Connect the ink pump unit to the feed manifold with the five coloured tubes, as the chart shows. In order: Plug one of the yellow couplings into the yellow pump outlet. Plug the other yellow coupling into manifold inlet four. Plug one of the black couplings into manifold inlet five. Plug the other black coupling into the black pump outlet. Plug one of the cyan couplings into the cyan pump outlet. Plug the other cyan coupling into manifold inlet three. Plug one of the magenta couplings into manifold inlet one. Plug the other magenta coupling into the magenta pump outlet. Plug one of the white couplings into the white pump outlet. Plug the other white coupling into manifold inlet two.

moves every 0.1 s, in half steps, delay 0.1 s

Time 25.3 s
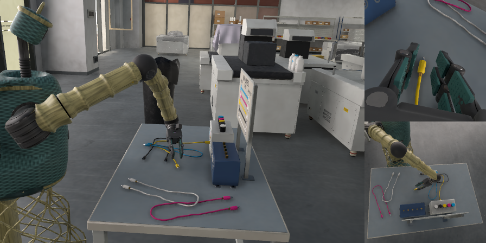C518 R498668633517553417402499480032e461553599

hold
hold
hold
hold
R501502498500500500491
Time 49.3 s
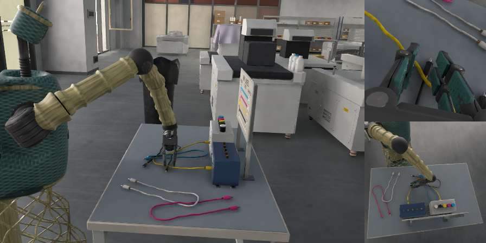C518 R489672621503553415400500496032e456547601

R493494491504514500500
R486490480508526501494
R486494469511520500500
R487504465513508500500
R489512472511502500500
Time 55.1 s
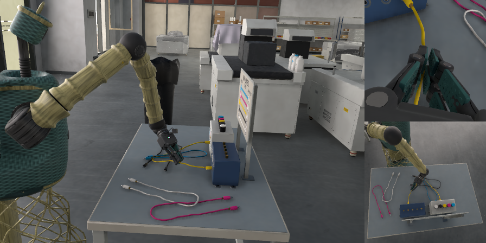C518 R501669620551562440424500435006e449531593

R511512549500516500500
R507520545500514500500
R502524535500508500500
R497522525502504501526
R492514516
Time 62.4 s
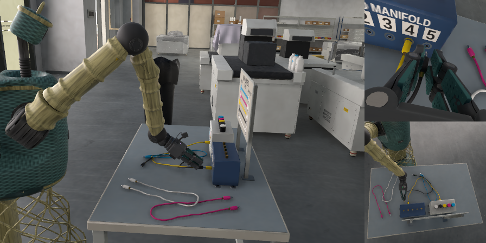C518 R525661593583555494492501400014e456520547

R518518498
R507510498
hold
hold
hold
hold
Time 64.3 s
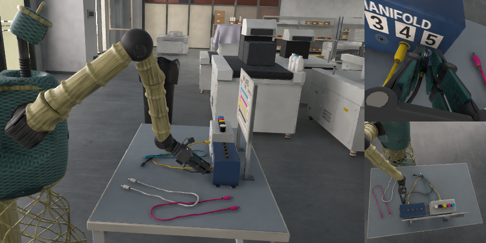C518 R532665592584555498497500400014e461525545

R511500500e503504499
R513500500e503504499
R515500499e503504499
R517500500e503504499
R520498499e504506495
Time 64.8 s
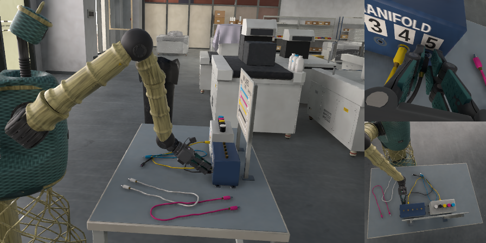C518 R534665592583556497497500400014e460525545

R522498500
R523500500500500496500
R526500499
R522502498
R526500499
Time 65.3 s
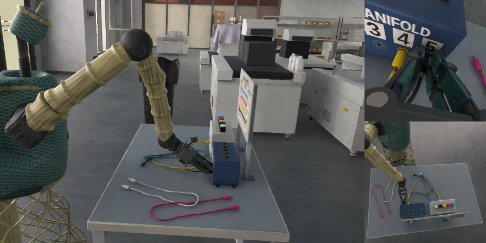C518 R535665592583556497497500400014e461526545

R530500499
R503502499500500500500
hold
hold
hold
hold
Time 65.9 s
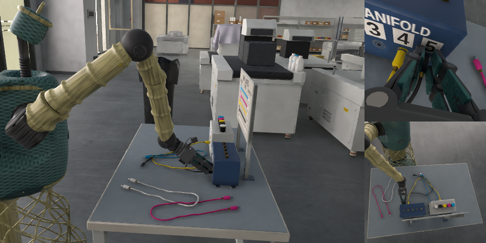C518 R535665592583556497497500400014e461526544

hold
R500500500499500497500
R496500500
hold
hold
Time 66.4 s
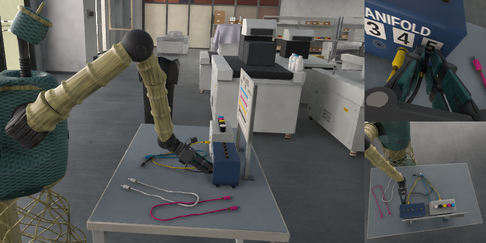C518 R535665592584555497497499400014e461526545

R496500500500500500518
hold
hold
hold
R496494500
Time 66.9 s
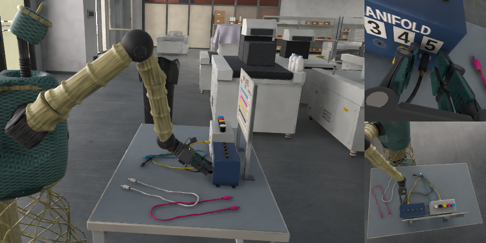C518 R535665592584555497497499400032e461526545

R487486501
R467472509
R444460519e465458515
R427458530492500504500e447446544
R421464541478498513500e430438585
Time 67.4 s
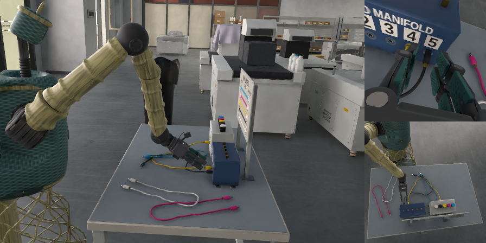C518 R525658594583555497497499400032e456520546

R420474549466496522500
R423482550460494528500
R426490549456492533500
R430494551456488537500e420474594
R432498551461484541500e455486547
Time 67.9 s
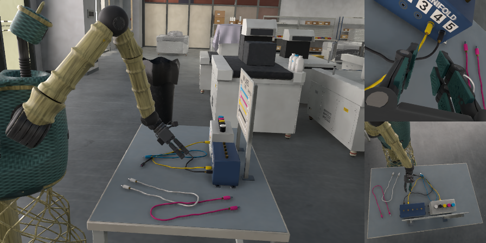C518 R504653607570569480507466406032e434506574

R432502549467480543500e492496505
R432506551470476546500e526506471
R428512554475472548500
R428516556486468550500
R428518556494464551500
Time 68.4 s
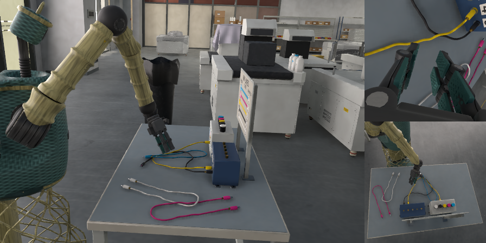C518 R485655621543585471544452424032e433505575

R427524552503462550500
R427530552512460547500
R429538548520462544500
R431546541524464539500
R443552526523472530500
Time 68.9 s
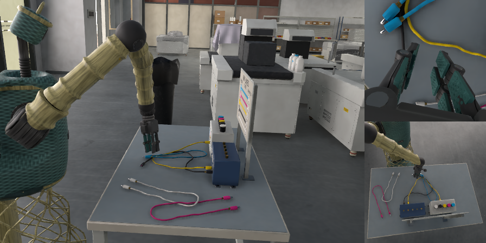C518 R465662634511599488582484446032e453518557

R460556509518482520500
R475548499511490511500
R487532495
R495516496e500502506
Re498498506
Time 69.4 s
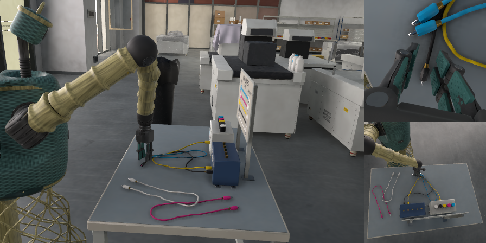C518 R457674636500600499589500455032e464531551

hold
hold
hold
R501500498500498500500
R501502496500492500500
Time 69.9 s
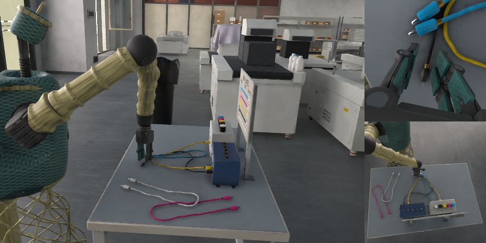C518 R457674636500600500589500455032e464531551

R503504497500488500500
R503504497501486498500
R501504496501490498491
R498506493500496500500
R498508493
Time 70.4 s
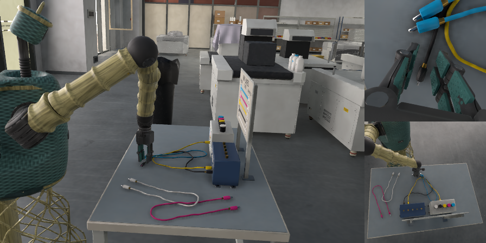C518 R458675634501600500593499464027e465532550

R500508494
R500508496
R498508495
R498508495
R500506496
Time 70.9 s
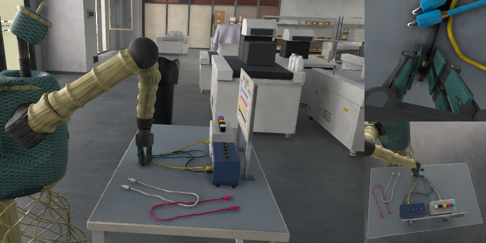C518 R457678633500600500593500464023e465533550

R498506493
R498508493
R498508493
R499500502
R499500502
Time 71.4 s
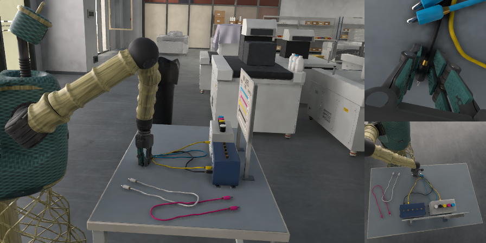C518 R457679632500600500593500464023e466533549

hold
hold
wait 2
R500500500500500500477
hold
hold
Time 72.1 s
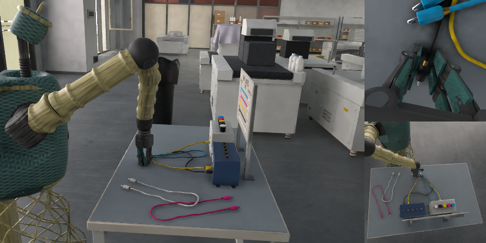C518 R457679632500600500593500464020e466533550

hold
hold
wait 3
R487498500500494500500
R470494500500488500500
R449488506500476500500
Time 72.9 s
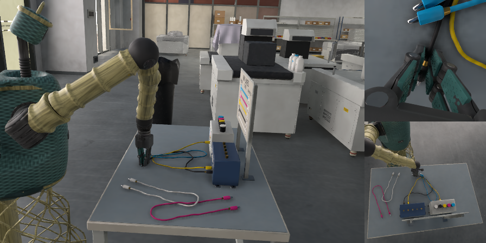C518 R456679632500600500594500466014e466533550

R432484517500464500500
R433478541500454500500
R448472564500448500500
R468468580499446502500
R489464588500448500500
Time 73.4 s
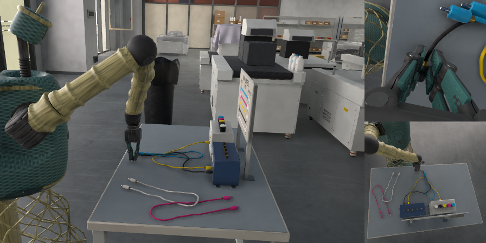C518 R441673640501600500600499501014e464531557

R508462588502450501500
R523460588502450501500
R540462581500450500500e512530524
R556464574501450498500
R567468566501450498500
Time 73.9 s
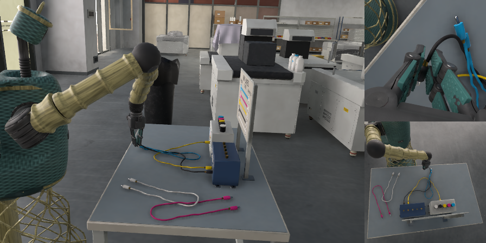C518 R445663663500600499588500547014e467539565

R576474554501450498500
R584482544501450498500
R591486536501450498500
R596490528501452498500
R602494519501454498500
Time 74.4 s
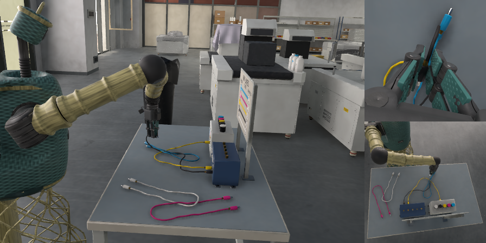C518 R466656678501600500557500582014e473551567

R604496513501460498500
R605498510501464498500e515536501
R606502503501466498500e513532500
R606506497499468497500
R607512493500472496500
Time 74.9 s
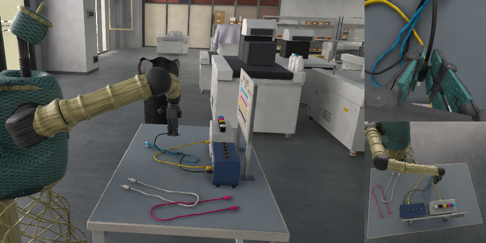C518 R494655681500600500522500597014e478563566

R606518491501476498500
R598530490501486498500
R589540491501494498500
R569542494
R549538495500500496500
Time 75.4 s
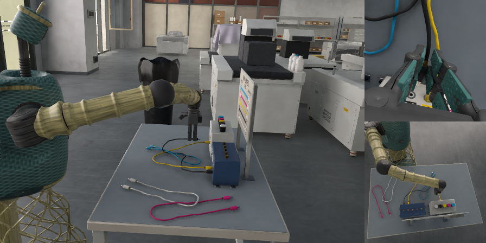C518 R522662678500600500504500600014e481576568

R529528496
R516516497
R507508498
hold
hold
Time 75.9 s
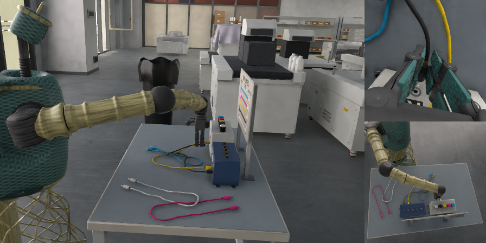C518 R530668677501600500504500600014e482581570

hold
hold
hold
R504498501
R508498501
R508500501501502503500
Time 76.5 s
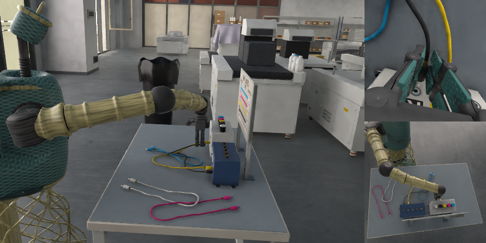C518 R531668677502600500504500600014e482581570

R508500501
R511498500
R509496499
R508498501
R511500500
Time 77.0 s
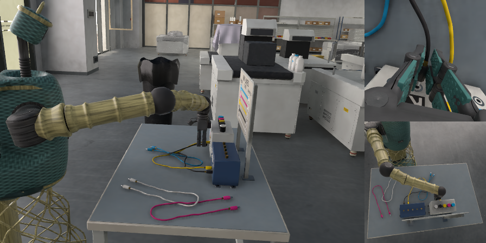C518 R533668677500600500505500600014e482583570

R513500500
R511500500
R511500500
R513500500
R517500500
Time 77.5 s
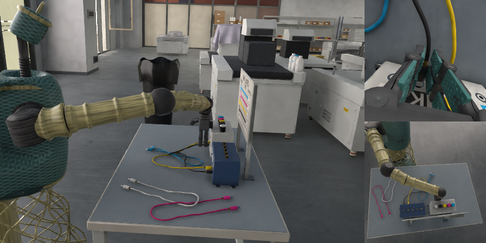C518 R536668677500600500505500600014e482584572

R515500499
R517500500
R521500501
R521500501
R519500501
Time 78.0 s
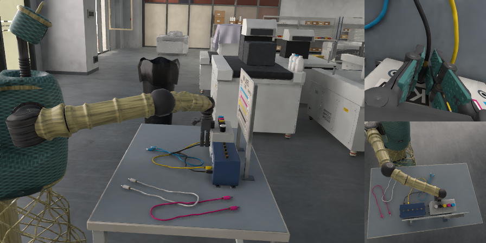C518 R537668677499600500505500600014e482585573

R523500500
R502504501500500500500
R502502501501500498500
hold
hold
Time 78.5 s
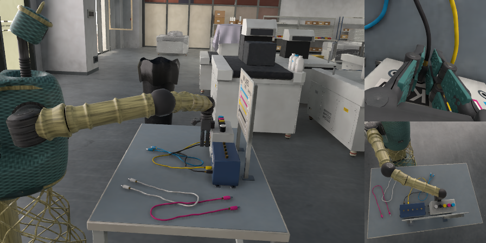C518 R537668677499600500505500600013e482585573

hold
hold
R504500501501500498500
R500500500
R497500501
R497500501501500498500
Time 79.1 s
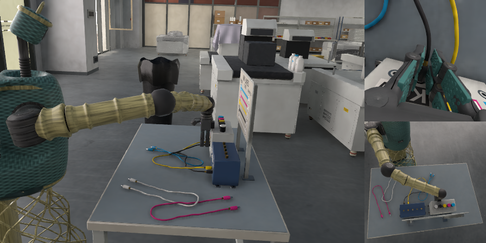C518 R537668677500600500505500600013e482585572

hold
hold
R497500501500500500518
hold
hold
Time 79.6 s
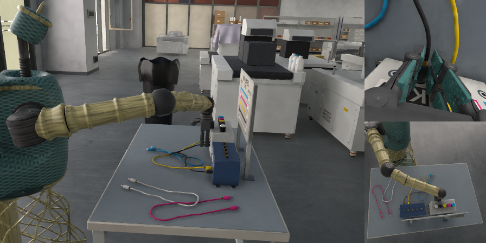C518 R537668677500600500505500600022e482585572

hold
R496494500
R487484500501498498500
R478474500506500489500
R470468501517506477500
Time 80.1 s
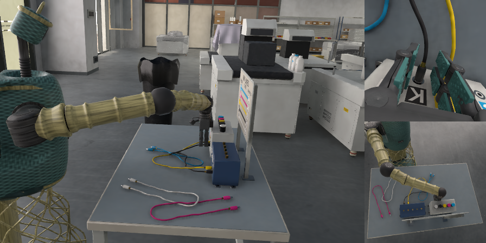C518 R535666677502600501505499600032e482583571

R461468500528512470500
R455472500538516472500
R454478502549518478500
R454484504556518487500
R452488503561518497500
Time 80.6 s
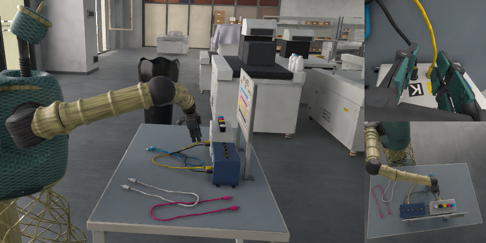C518 R525659678528591531514464592032e482568551

R452488503563516504500
R452492503563512513500e516564401
R454494504563508521500
R457496501562504528500e514620401
R456496503560500533500
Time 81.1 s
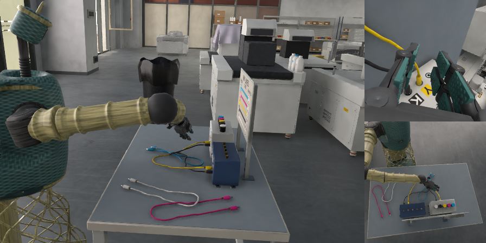C518 R512656679528563572531423556032e485579525

R454498502555494540500
R452500501551488545500
R457500501543482544500
R463502501530480539500e500436522
R468500501522478534500e502420541
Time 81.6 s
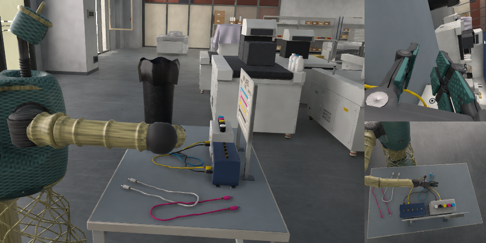C518 R500655679502531595558422524032e485600510

R461504500514472537500e501418560
R458506499506464541500
R451510501493458540500
R446512501478454537500
R446514501465452530500
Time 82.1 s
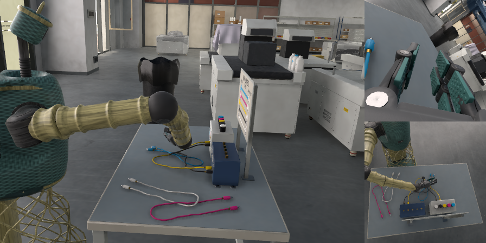C518 R487657679464520591573445541032e485578528

R449518500455456524500
R452524501449462517500
R456526503445468509500
R462530505449476504500
R469534508459484502500
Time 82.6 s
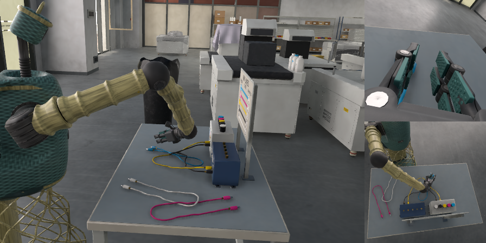C518 R474663679431543559559485580032e476556563

R478534507474490501500
R487526506487494500500
R494518504496498500500
hold
hold
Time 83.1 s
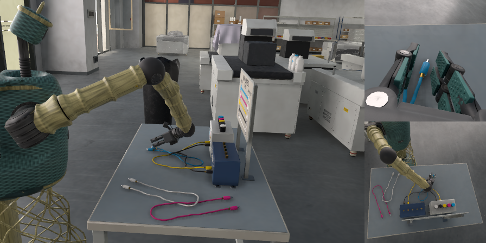C518 R469670680427551546553500584032e470554579

hold
hold
R499500502499502497491
R497502501496506494500
R497504503494510493500
R496504505495512492500
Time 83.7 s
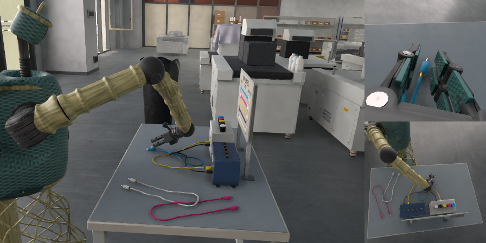C518 R469670680429553547555500583022e469552580

R496504505495512492500
R497502503493510491500
R497504503493510491500
R496504505495512492500
R496504505496510494500
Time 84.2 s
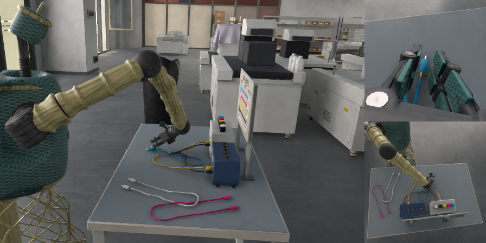C518 R468671681439561550564500577023e466546581

R497506503497504497500
R499508504
R499510504
R499510504
R497508503
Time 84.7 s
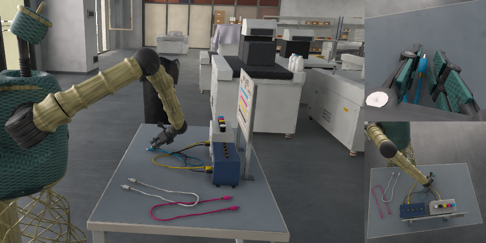C518 R468673682443564552567500574023e465545582

R497508503
hold
hold
R500498500500500500477
hold
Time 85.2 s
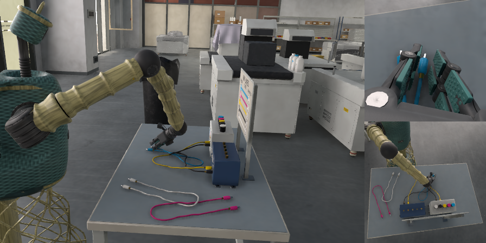C518 R467675683443564552567500574023e465547583

hold
hold
hold
hold
R502486501500502500500
R506472502499506497500
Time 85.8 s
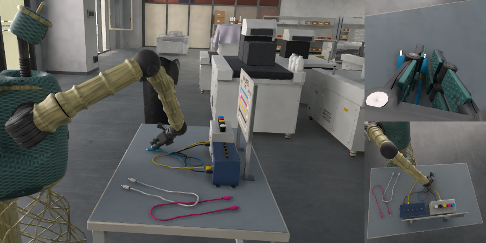C518 R467675683443564552567500574014e465546583

R516458508498522493500
R528452517498542489500
R540454524499556487500
R548462526499564487500
R554472527501568492500
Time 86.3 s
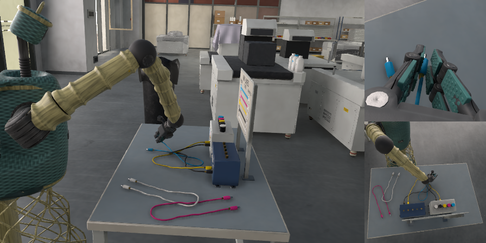C518 R473665686464568564585496553014e461535577

R554480527502568494500
R550486525503564497500
R545490521504560500500e590618391
R547490522506560502500e588640403
R557488524508562501500e567636440
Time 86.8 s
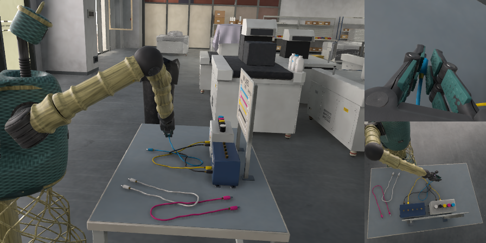C518 R487659693509568573600492496014e472545557

R559490526510566502500e546616479
R558492528509568504500e529590513
R560496527510570502500e515566546
R560500527508570501500
R559502526507568498500
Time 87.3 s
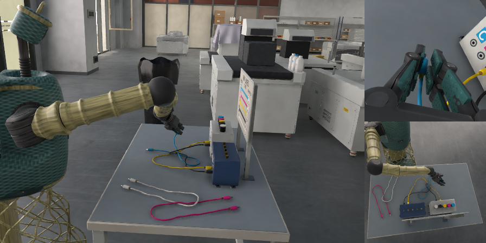C518 R503657699548564560579498439014e482570555

R559502526506568496500
R561506525505568491500
R562510523504566489500
R560514522503562486500
R557516519502554484500
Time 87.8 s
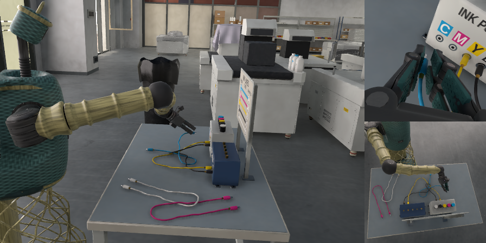C518 R520658705577559523528501404014e479579579

R550522514499542485500
R543524512498528489500
R529522507500514494500
R518518503
R508510501501500498500
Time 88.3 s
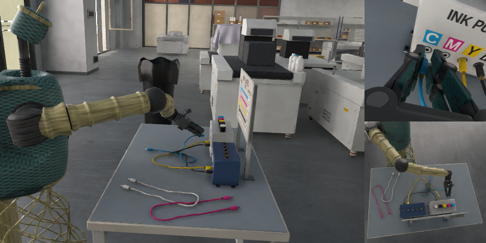C518 R532663709586551495495500400014e472590599

R502504501
hold
hold
hold
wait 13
R500498500500502500500
